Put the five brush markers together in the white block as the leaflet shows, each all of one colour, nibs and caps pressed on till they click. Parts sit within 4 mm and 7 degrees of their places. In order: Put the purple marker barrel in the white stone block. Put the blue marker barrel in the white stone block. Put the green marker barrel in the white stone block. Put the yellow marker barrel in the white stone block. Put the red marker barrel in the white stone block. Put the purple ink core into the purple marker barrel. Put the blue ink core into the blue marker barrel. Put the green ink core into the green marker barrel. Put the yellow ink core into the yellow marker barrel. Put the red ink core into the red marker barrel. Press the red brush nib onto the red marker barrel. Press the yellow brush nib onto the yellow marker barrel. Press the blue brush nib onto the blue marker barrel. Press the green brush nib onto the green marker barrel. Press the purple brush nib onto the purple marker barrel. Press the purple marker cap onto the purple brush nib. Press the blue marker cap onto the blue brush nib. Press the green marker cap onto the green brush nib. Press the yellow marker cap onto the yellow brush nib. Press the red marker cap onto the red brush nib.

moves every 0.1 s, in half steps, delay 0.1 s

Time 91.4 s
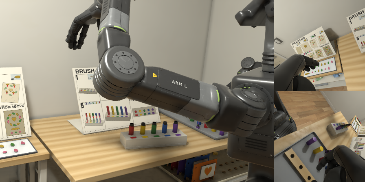C515 R627607629492599511435503424013t515527624i516566626m507544574r490540566l478539559e690565585 L465531491500600500582500443096t515512623i521394624m504394625r487393622l472396602e491535419

R565514524487490487500
R537516512492494492500
R514510505
R504502500
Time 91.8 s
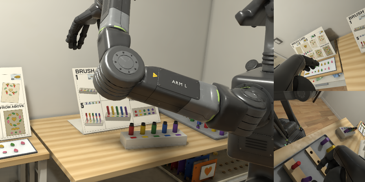C515 R641610634498600500441499420013t515527624i516566626m507544574r490540566l478539559e687562588 L465531491500600500582500443096t515512623i521394624m504394625r487393622l472396602e491535419

hold
hold
hold
hold
R496498498
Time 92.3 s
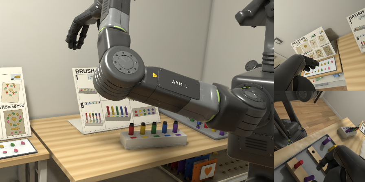C515 R642611634499600500441500419013t515527624i516566626m507544574r490540566l478539559e687562589 L465531491500600500582500443096t515512623i521394624m504394625r487393622l472396602e491535418

R496498496
hold
hold
hold
R498508502
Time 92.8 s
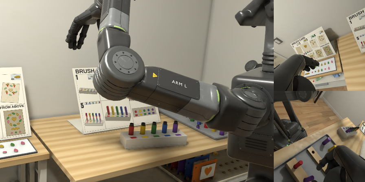C515 R642611634500600500441500419013t515527624i516566626m507544574r490540566l478539559e687562588 L465531491500600500582500443096t515512623i521394624m504394625r487393622l472396602e491535419

R500520504
R500530502
R498532500t500502500i500496499
R498524498500498498500t500505500i500494500
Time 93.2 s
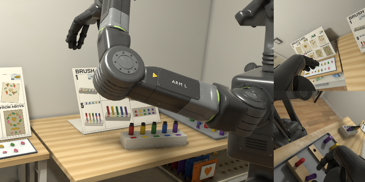C515 R642615635500600500441500419013t515527624i516566626m507544574r490540566l478539559e686562589 L465531491500600500582500443096t515512623i521394624m504394625r487393622l472396602e491535419

R498514498
R500506498500500500500t500504500i500495500
Rt500504500i501494500
Rt500504500i501494500
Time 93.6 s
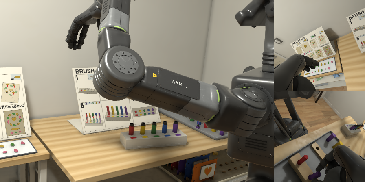C515 R642619635500600500442500419006t515531624i516560626m507544574r490540566l478539559e685561590 L465531491500600500582500443096t515512623i521394624m504394625r487393622l472396602e491535419

Rt500504500i501494500
Rt500503499i500496498
R498498498t501508497i501491496m500500498r500500498l501500498
Rt501514495i502486494m500500497r500500497
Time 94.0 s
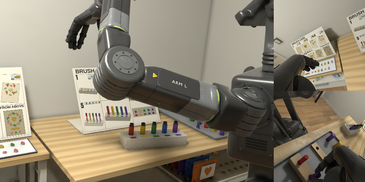C515 R642619635500600500441500419002t515533625i516557626m507544574r490540566l478539559e685561590 L465531491500600500582500443096t515512623i521394624m504394625r487393622l472396602e491535419

R498494498m500500497l501500497
R500486498t501514496m500500497r500500497
R498474498m500500497r500500497l501500497
R494460496m500500497r500500497
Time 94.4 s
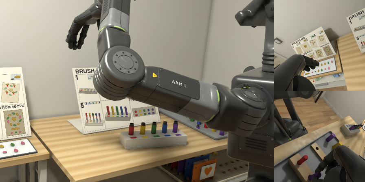C515 R642618635500600500441500419001t515534624i516556625m507544571r490540563l479539556e686561589 L465531491500600500582500443096t515512623i521394624m504394625r487393622l472396602e491535419

R481452485i503486495m500500497r500500497l500500498
R458450469m500500497r500500497l500500498
R437454454e502508496
R419464443m500500497r500501498l500501498e500510498
